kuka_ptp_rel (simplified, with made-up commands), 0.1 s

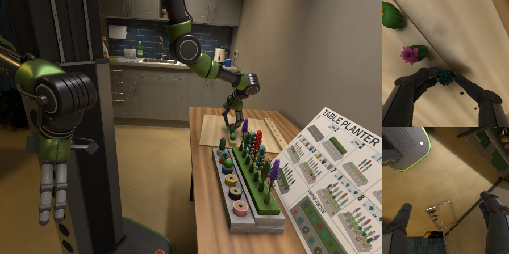R joints -2 -41 117 1 -107 34, 137 -266 119, 7 -35 -93, 89 -40 22, 126, tips 0 -75 146, 12 74 147, -12 74 147. L joints 45 10 64 -37 -90 -63, 311 542 48, 0 -1 -100, -91 40 0, 31, tips 0 27 145, 12 -20 147, -12 -23 147. Torso joints 828. Base. Camera 542 -451 453, -38 83 -40, 89 44 6

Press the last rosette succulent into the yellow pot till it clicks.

L: PTP_REL {A1 0.04, A2 -0.62, A3 2.30, A4 -0.06, A5 -1.32, A6 -1.03}
L: GRIP(12.1)
L: SET_thumb({thumb_x 0.0, thumb_y -6.7, thumb_z -2.8})
L: SET_index({index_x 0.0, index_y 6.2, index_z -1.7})
L: SET_middle({middle_x 0.0, middle_y 6.1, middle_z -2.1})
